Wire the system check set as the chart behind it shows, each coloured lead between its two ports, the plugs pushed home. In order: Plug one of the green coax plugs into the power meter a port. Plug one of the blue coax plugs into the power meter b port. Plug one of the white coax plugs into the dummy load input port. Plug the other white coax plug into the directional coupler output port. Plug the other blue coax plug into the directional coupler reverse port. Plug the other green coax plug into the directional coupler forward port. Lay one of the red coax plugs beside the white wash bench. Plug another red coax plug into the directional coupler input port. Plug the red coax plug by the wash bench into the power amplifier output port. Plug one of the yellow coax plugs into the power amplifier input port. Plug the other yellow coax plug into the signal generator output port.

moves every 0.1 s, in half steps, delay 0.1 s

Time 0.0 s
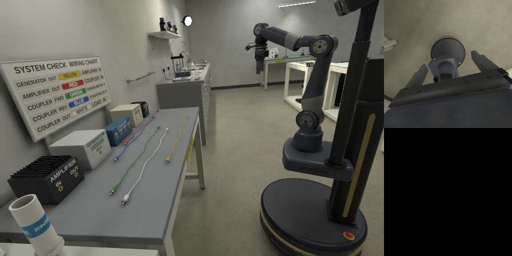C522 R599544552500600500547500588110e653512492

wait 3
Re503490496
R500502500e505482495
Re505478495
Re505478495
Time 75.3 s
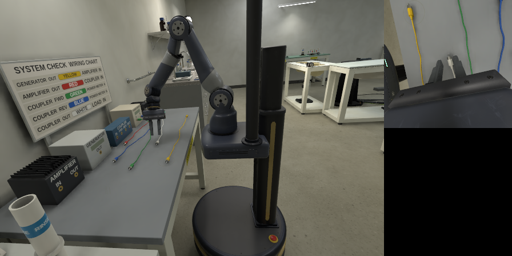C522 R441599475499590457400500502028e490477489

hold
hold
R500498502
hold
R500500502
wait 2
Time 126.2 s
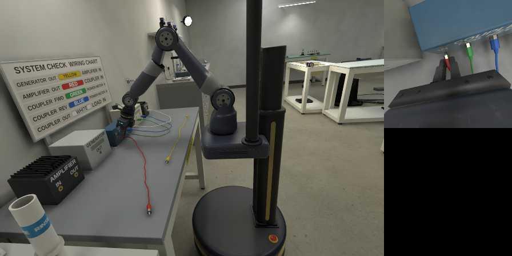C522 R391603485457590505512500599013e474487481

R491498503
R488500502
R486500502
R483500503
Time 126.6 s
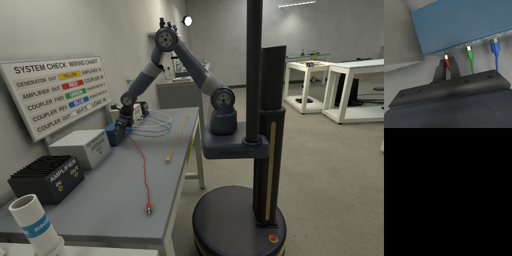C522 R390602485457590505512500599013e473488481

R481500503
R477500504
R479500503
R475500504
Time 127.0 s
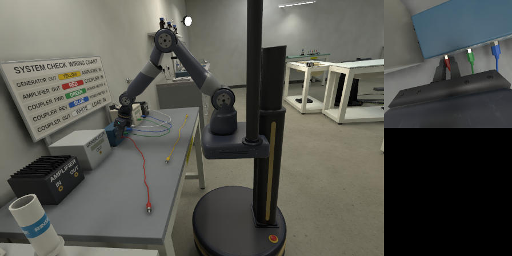C522 R389602485459591505512500599013e472489481

R498500502499500504500
hold
hold
R498500502
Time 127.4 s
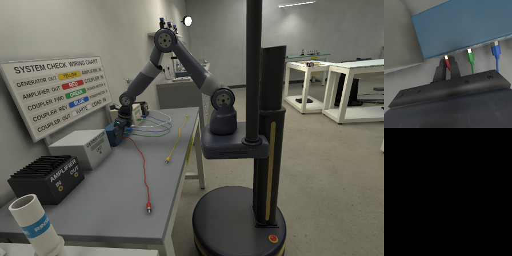C522 R388603485458590505512501599013e472488481

hold
hold
R502500500502500502500
R506500501
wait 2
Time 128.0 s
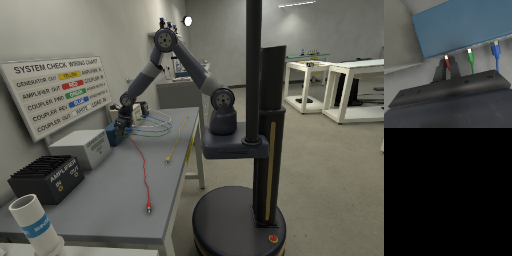C522 R388603485456590505512500599013e472488481

R506500501500500500515
hold
hold
hold
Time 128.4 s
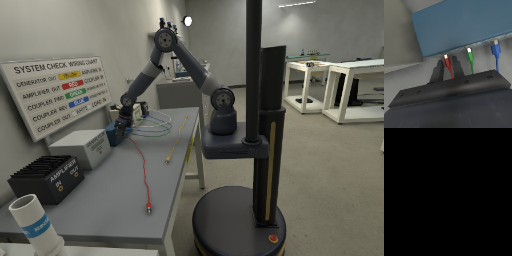C522 R389603485456590505512500599028e473488481

R504496499
R515484496
R530470491500496500500
R546462469500486500500
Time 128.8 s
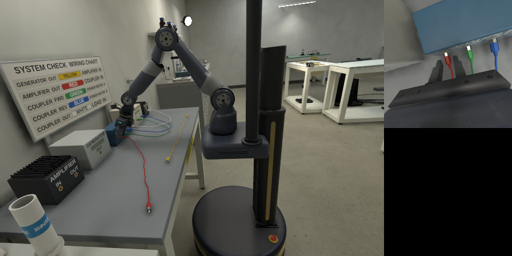C522 R391601485456590505512500599028e474487481

R557464441500474500500
R558472408500460500500
R555484388500450500500
R557492376498446500500
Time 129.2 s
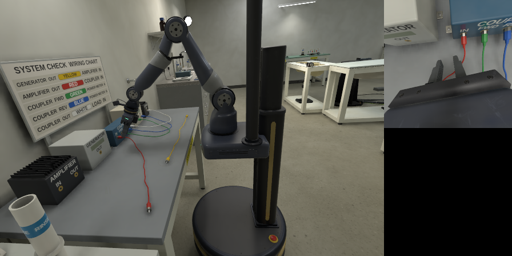C522 R404594466456590493483499599028e487478475

R557492376498444498500
R559492378498444498500
R559494376498444500500
R559496378498444500500
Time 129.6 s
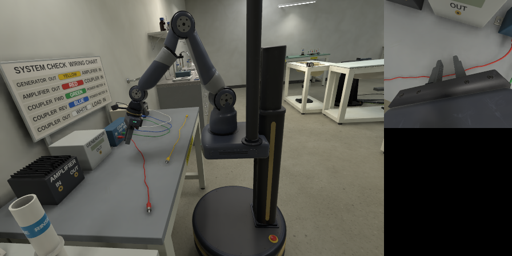C522 R417593440463590476445499584028e492476469

R559496380498446500500
R561496378498444500500
R561498378498444500500
R561502376498444500500
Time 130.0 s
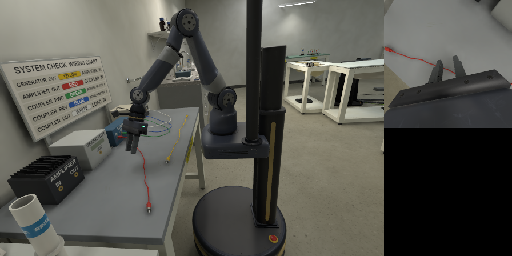C522 R428592417474590465420499559028e494476463

R561504378498444500500
R560504382498444500500
R563504381500444500500
R565506381500444500500
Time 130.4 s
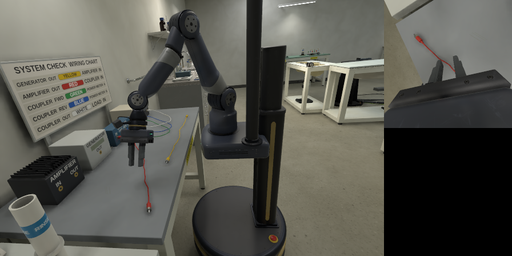C522 R441593392490590458402499522028e494479454

R562508387498446498500
R551512401498454498500
R538518421498466500500
R525524445498480500500
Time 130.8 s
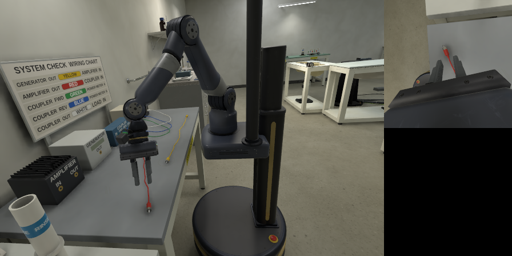C522 R453596367507590457401500483028e492487438

R514524468
R504514487
hold
hold
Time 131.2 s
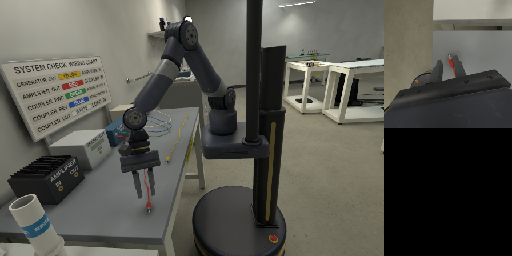C522 R455600362509590457402500480028e491489435

R500512502500496500500
R500526502500492500500
R497538504500492500500
R497542504500492500500
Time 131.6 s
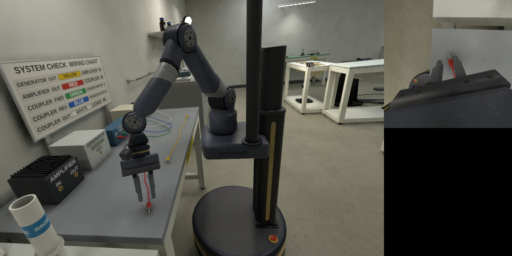C522 R455604362510590458403500477028e490491433

R499538504
R500526502
R500516502
R502510502
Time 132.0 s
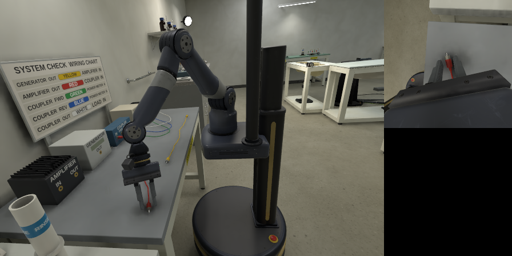C522 R454612363512590458403500474028e486496430

hold
R502500502
R502500502500500500472
hold
hold
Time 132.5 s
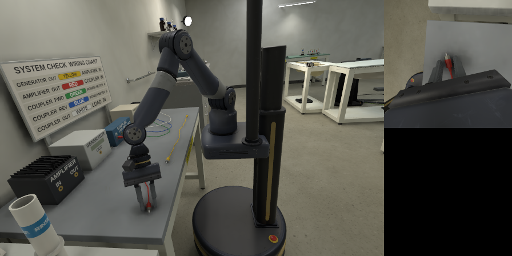C522 R454612363511590458403500474025e486496430

hold
hold
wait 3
R502480500
R497460504500502500500
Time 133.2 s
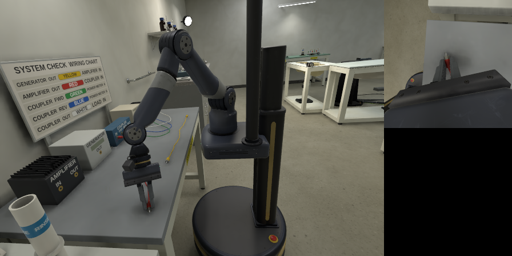C522 R454612363511590458403500474013e486496430

R482444509500516500500
R464440518500532500500
R449454526500546500500
R436470532500556502500
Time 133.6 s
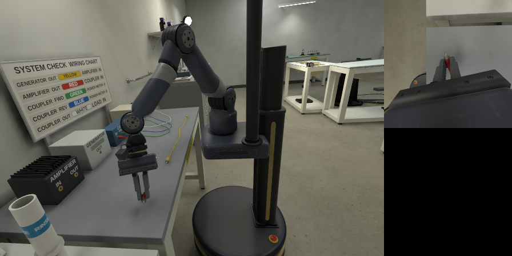C522 R449600365505590457400500490013e489489437

R431480535500560500500
R431480535500560500500
R431482537500562500500
R433486537500560502500
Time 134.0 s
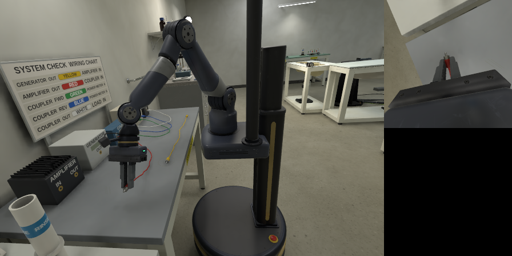C522 R434596373486590459406501534013e489487441

R433490539502560502500
R430492541502564500500
R433496539500562500500
R435500540500562502500
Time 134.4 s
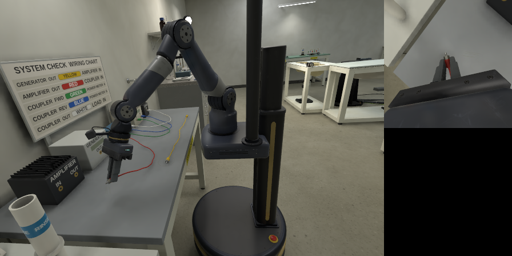C522 R421594380471590468427500568013e488487441

R436506542500562502500
R437506540500562500500
R437508540500562500500
R438510540500560502500
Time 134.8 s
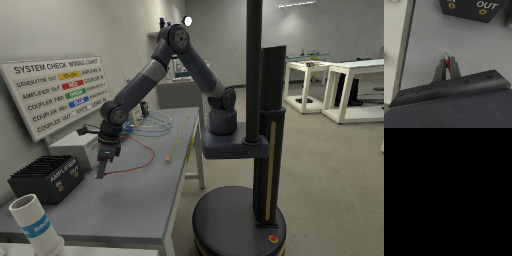C522 R407596388460590485465500594013e483491440

R440512541500554502500
R443512535500548500500
R451514526500530500500
R458518519500514500500
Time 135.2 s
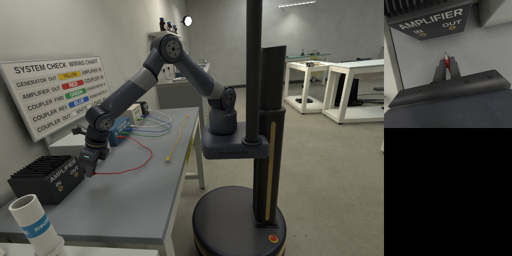C522 R393598396457590502505500600013e475499437

R467516515
R476512510
R487506506
hold
